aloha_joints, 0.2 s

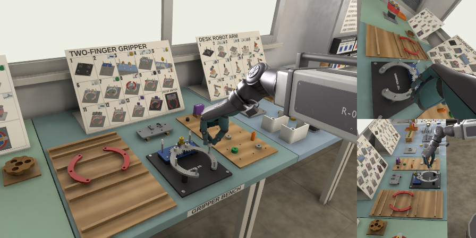R joints 14 79 29 35 -62 -70, 603 -28 82, -1 1 -100, 72 69 0, 0, tips 14 40 121, 24 61 123, 6 49 120, -8 29 64, -17 31 57. Torso joints 637. Base. Camera 83 401 510, 75 -45 -48, -49 -87 5
[0.238, 1.374, 0.029, 0.618, -1.085, -1.215, 0.00, 0.014, 0.040, 0.121, 0.024, 0.061, 0.123, 0.006, 0.049, 0.120, -0.008, 0.029, 0.064, -0.017, 0.031, 0.057, 0.637, 0.000, 0.000, 0.000]

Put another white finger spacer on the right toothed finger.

[0.238, 1.374, 0.029, 0.618, -1.085, -1.216, 0.00, 0.017, 0.048, 0.118, 0.023, 0.053, 0.121, 0.006, 0.049, 0.120, -0.008, 0.029, 0.063, -0.017, 0.031, 0.057, 0.637, 0.000, 0.000, 0.000]
